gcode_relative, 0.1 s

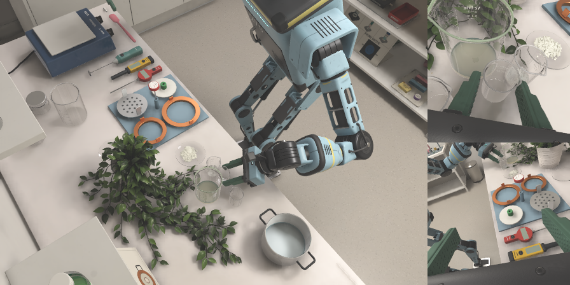R 535 -223 1157, -12 89 -44, 99 9 -8, 110. L 483 427 943, 70 -37 -61, -46 -89 0, 48. Camera 815 905 2022, -27 -47 -84, -89 45 4

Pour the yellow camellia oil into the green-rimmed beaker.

T2 G91 G1 X0.0 Y-0.1 Z-0.3 A0.0 B0.0 C0.0 S7.7
